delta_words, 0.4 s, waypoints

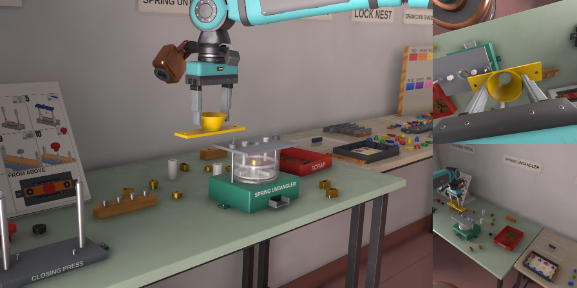R -7 188 1070, 0 100 -1, -75 -1 -66, 69. Camera 396, 0 23 97, 100 -2 0

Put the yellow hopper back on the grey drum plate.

R right 96 down 5 away 56 tipaway 0 close 8
